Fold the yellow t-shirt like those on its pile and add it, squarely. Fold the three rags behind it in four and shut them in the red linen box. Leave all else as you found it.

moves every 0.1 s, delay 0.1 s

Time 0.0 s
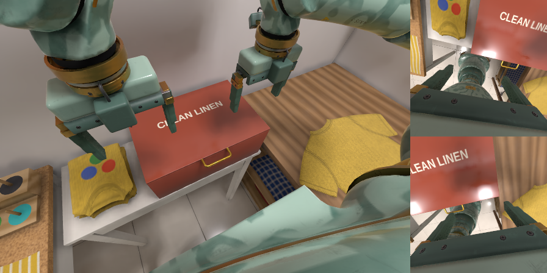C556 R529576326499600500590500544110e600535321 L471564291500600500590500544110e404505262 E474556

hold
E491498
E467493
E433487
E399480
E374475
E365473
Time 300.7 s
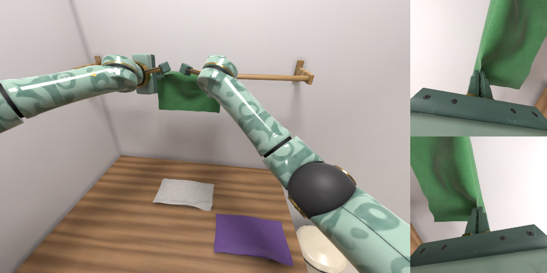C532 R509533403504519598502402519002e545555297 L462534411524519595497598481003e404530302 E506532

R500481494502500500500 L499478490503500500500
R499475492503500500500 L499473489503500500500
R499473492503500500500 L500472490503500499500
R501472493 L501471492
R503471494502500500500e502484502 L502470493502500500500
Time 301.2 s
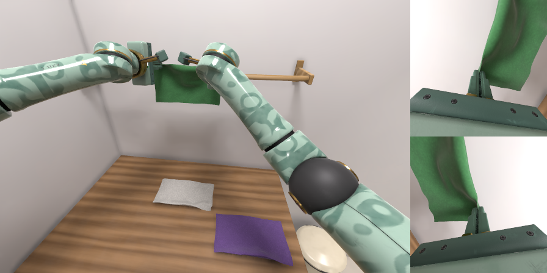C532 R509522401504515599502401515002e545551298 L462522407524515596498599485002e402526300 E506532

R504470493502500499500 L505470493
R505471492 L506472492
R506476490501500500500 L505476490501500500500
R506481486 L505480486
R506485480500501500500 L506484480500500500500e495488492
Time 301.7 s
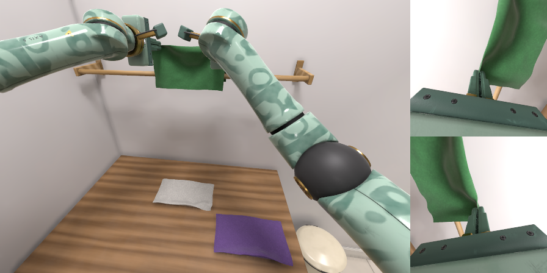C532 R511509397504513599502401513002e546546298 L464510404524513596498599487002e403520299 E506532

R507487474498500500500 L507487474498500500500
R508490473498500500500 L506490472
R507495474498500500500 L506495474497500500500
R506503478496501501500 L505503478496500501500
R505510481495501501500 L504510481495501501500
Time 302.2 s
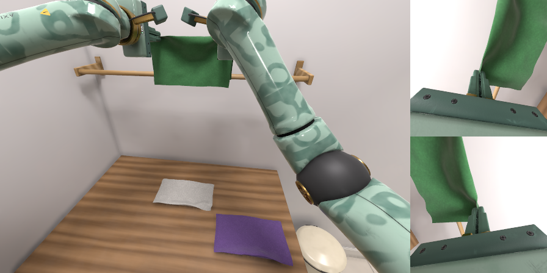C532 R514504385504515599502401515002e547550298 L467504392524515596498599485002e399516295 E506532

R504517483494501501500 L504518483495501501500
R504524484495500501500e505519499 L504523484495500501500
R503531485495500501500e511522499 L503531485495500501500
R503534488495500500500e508524497 L503533487495500500500
R501523493496500500500e501516497 L501522493496500500500
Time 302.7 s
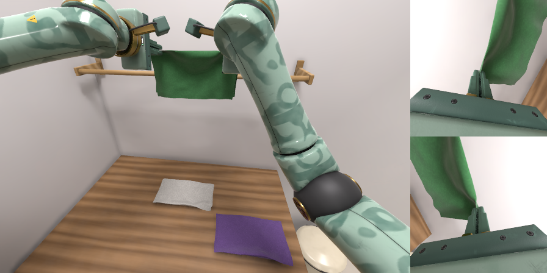C532 R517515375504524597504403524002e549562297 L469516382524524594496597476002e394518292 E506532

R500509497e499506498 L500508497
Re499500500
L501499499
hold
R500500499
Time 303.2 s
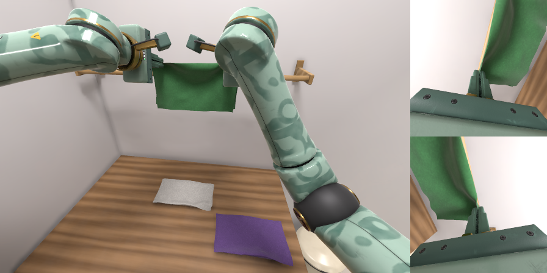C532 R517519374504526596504404526002e549564296 L469520381524527593496596473002e394518292 E506532

R500512498498500500500 L500511498498500500500
R500531496495500501500 L500531496496500501500e497507501
R499545494493500501500 L499545494494500501500e496510501
R499548493493500501500 L499548493493500501500
R499548492493500501500 L499548492493500501500
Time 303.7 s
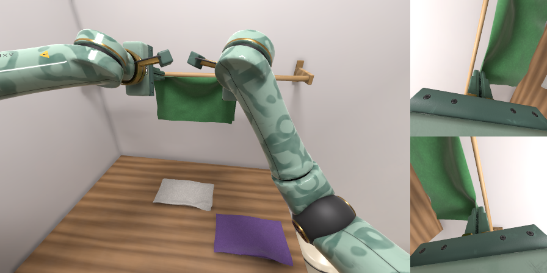C532 R517533372503533594505406533002e550574293 L468533379524533592495594468002e393523293 E506532

R499547492493500501500 L499547492493500501500
R499547491493501501500 L499547491493500501500
R499546490493501501500 L499546490493500501500
R498546489492500501500 L497546489492500501500
R496546487490500501500e500521486 L496546487490500502500e497510500
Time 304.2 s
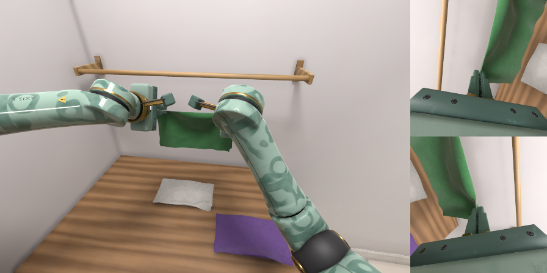C532 R516558368503544590507410544002e550589285 L468558375523544587494590456002e391531294 E506532

R492545486489500501500e496518486 L492546486489500502500e496509498
R489544485489500501500 L489544485489500501500e493510496
R486544484489500501500 L486544484489500501500e492512495
R484544484489500502500 L485544484489500502500e492513495
R484545485489500502500 L485545485489500502500e491512494
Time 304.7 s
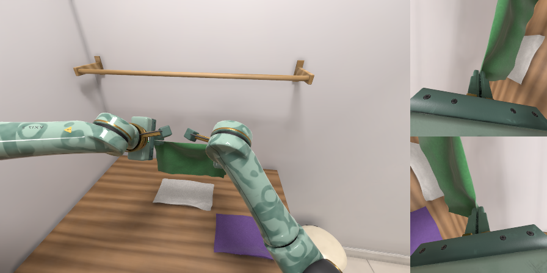C532 R511582361502560580509420560002e547598278 L463582368521560577491580440002e387537292 E506532

R485545486490500501500 L486545487490500501500e493512495
R486544488490500501500 L485544489490500501500e496511497
R486545490490500501500 L486545490490500502500
R487546492490500502500 L487545492490500502500
R487545493490500502500 L487545493490500501500
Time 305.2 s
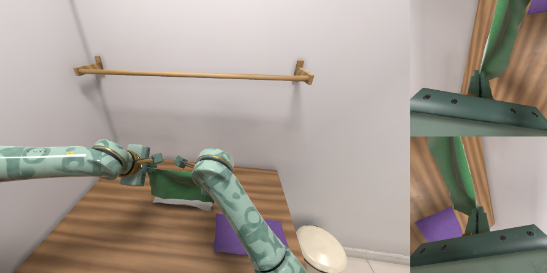C532 R503606355500574568511433573002e543603271 L455606362519574565489567427002e385544290 E506532

R490533494492499501500 L490534495492500501500
R495515497 L495515497
R499503499499500501500
R501499499 L500499499
hold
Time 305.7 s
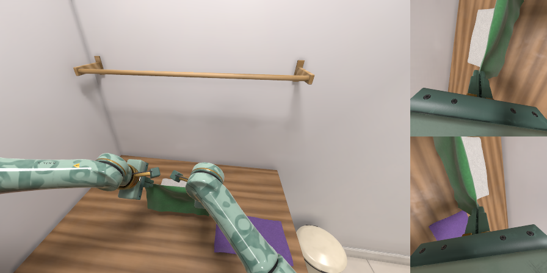C532 R500617354499579561512440579002e543604270 L452617361519579558488560421002e385547291 E506532

hold
E500513
E500537
E500561
E500569
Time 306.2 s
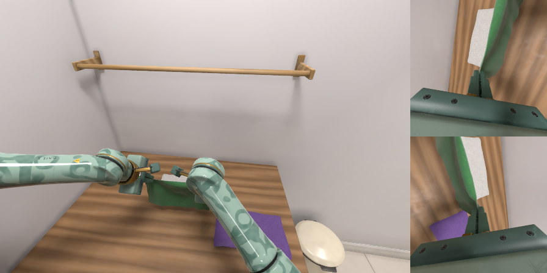C536 R500615354499579561512440579002e543602271 L451615361518579558488560421002e385545291 E506536

E500553
hold
hold
hold
hold
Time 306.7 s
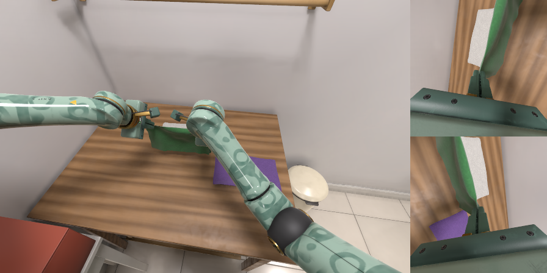C549 R500611356498579561512440579002e543598273 L451611363518579558489560421002e385540293 E506549

hold
hold
R500511500499500500500 L500511500499500500500
R500522499498500500500 L500522499498500500500
R500524498 L500524498498500500500
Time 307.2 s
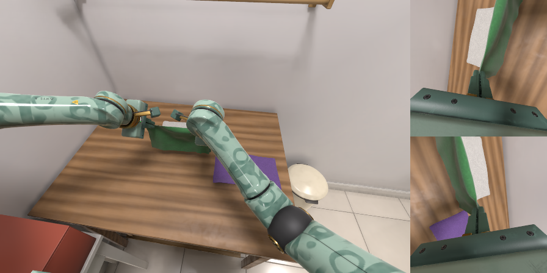C549 R499615357499580560512441580002e543599273 L451616363518580557488559420002e386543294 E506549

R500519494 L499519495
R498515486 L498514486501500500500
R497512478501500500500 L497511478
R496511475502500500500 L496511475502500500500
R497512475502500500500 L497512475502500500500e491507490
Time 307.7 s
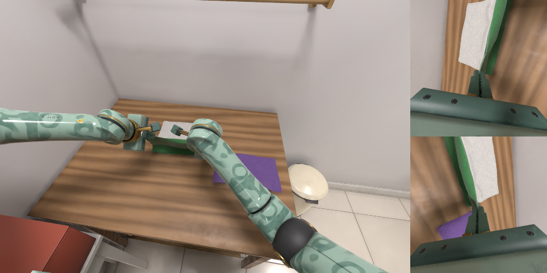C549 R498624349498579561512440579002e546604266 L450624356519580558488560421002e384548291 E506549

R497513478502500499500 L497513477502500500500
R498514480503500499500 L498514479503500499500
R497515480503500500500 L497514481503500499500
R497515480503500500500 L497514481503500500500
R498515481503500499500 L497515481503500500500
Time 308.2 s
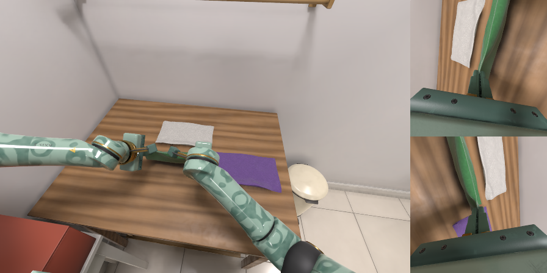C549 R497631338499576565511436576002e549610256 L449631345519576562489564424002e380553286 E506549

R498516481503500499500 L498516481504500499500
R497516481504500500500 L498516481504500499500
R498515482504500500500e511505489 L497515482504500500500
R498516482504500499500 L497515482504500500500
R498516482504500499500 L498516482504500499500
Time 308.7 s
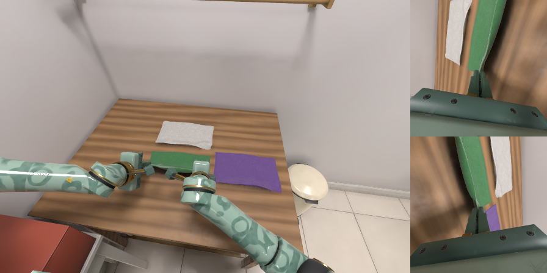C549 R495639328500572570510431571002e554613249 L447640335520572567489569429002e378561281 E506549

R497516481503500499500 L498516482504500499500
R498516481503500500500 L497515481503500500500
R498515481502500500500 L497515481502500500500
R498514482502500500500 L498514481502500500500
R499509488 L498509488
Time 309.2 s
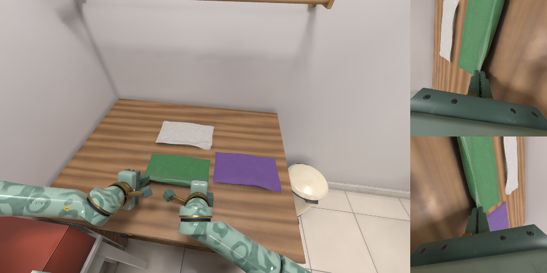C549 R494647320500569573510428568002e556615244 L446647326521568570490573432002e377566277 E506549

L499503495
hold
hold
hold
R499494495500500500514 L500495496499500500514e499495501
R498490491499500500500 L499491491e496493499
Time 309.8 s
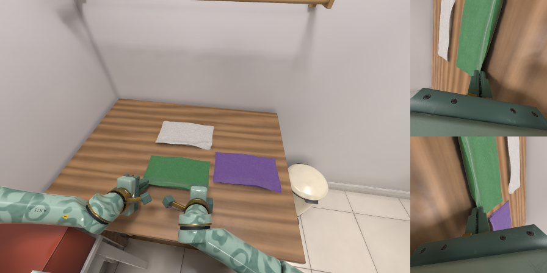C549 R494649318501568573510427568002e556616241 L446649324520568570490573432005e377567275 E506549

R498490487498500500500 L498489487498500500500
R498491486496500500500 L498491486496500500500
R499491489495500501500 L499490489495500501500
R499490493495500501500 L499490493495500501500
R500489496495500501500 L499490496495500501500
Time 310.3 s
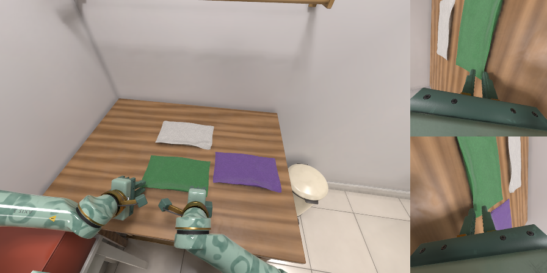C549 R493643312500572569510431572016e554616237 L445643318520572566489569428016e374562273 E506549

R500488498494500501500 L499488499494500501500
R500487500493500501500 L500486500493500501500
R501485501493500500500e489497503 L500485501493500501500
R502484502494500500500e492497508 L500485502494500501500
R502484503495500501500e494497510 L500485502494500501500
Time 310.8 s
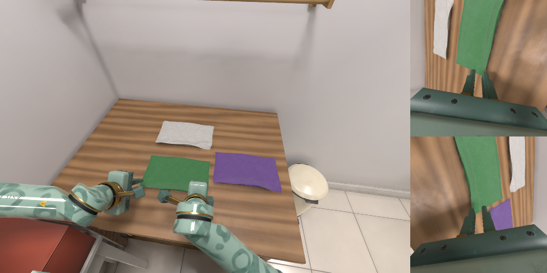C549 R493637311498580560511440579016e549616238 L444637318518580558488560421016e372557274 E506549

R501490502496500501500e495498507 L501490502496500500500
Re498499503 L500495501
hold
hold
hold
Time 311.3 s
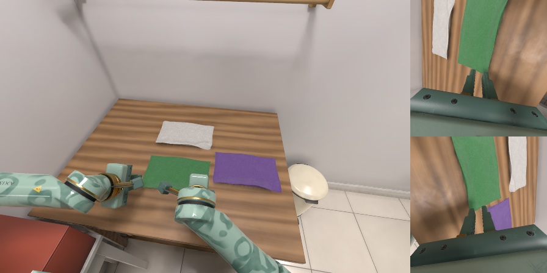C549 R494633312498582557511444582016e548615239 L444633319518582554488556418016e372554274 E506549

hold
L500500500
L500501501
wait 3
R500499500e505499508
Re514497520
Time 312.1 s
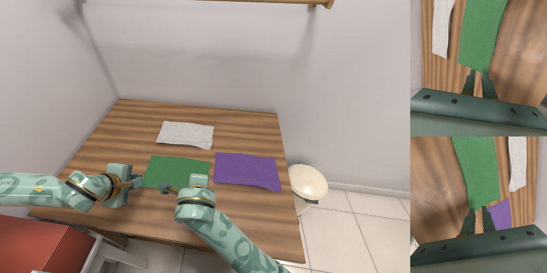C549 R494634312498582557512444582016e549615240 L444634319518582554488556418016e372555274 E506549

Re521494530
Re523490535
R501499501500501500500e522487536
Re520485536
R500500500500500500500e518482537
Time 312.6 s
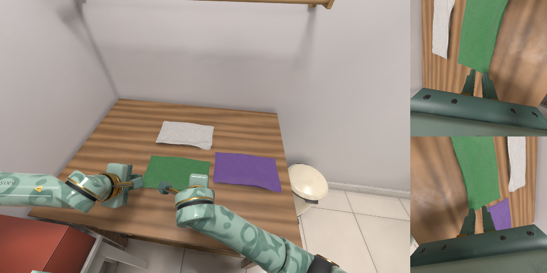C549 R494633312498582557512443582016e559610257 L444634319518582554488556418016e372555274 E506549

R500500500e516478538
R500499501e514475538
Re511471538
R500499500500500500500e508468538
R500499500e505464536
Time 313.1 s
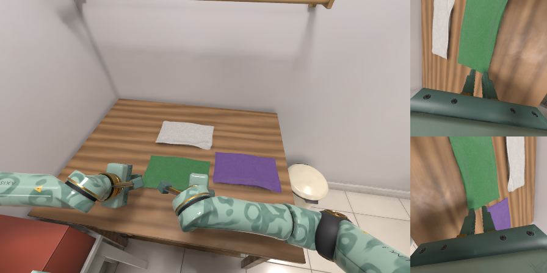C549 R494633312498582557512443581016e566596277 L444634319518582554488556418016e372555274 E506549

R502498501499501500526e503465532 L500497501500500500514
R509494505496507501500e503476520 L501490505501500500500
R515491509493513502500e505490508 L502484509502501499500
R518489511492516503500 L502481511503501499500
R518489510492516502500 L502480512503501498500
